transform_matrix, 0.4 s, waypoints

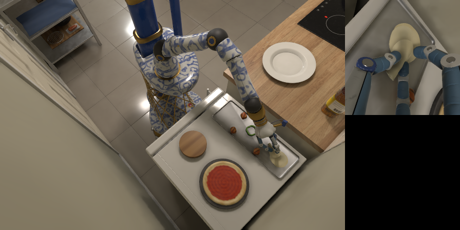R 765 209 39, 74 8 -67, 33 -91 26, 17, tips 0 -11 148, 24 14 147, -9 7 147. Base. Camera 869 -254 1135, -42 11 -90, 47 88 -11
matrix: 0.581 0.335 0.742 0.765 0.415 -0.906 0.083 0.209 0.700 0.259 -0.666 0.039; gripper: 0.017; thumb: 0.000 -0.011 0.148; index: 0.024 0.014 0.147; middle: -0.009 0.007 0.147
base: 0.000 0.000 0.000

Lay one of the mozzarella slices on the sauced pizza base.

matrix: 0.583 0.330 0.743 0.774 0.415 -0.906 0.077 0.169 0.699 0.263 -0.665 0.087; gripper: 0.016; thumb: 0.000 -0.009 0.146; middle: -0.009 0.005 0.147
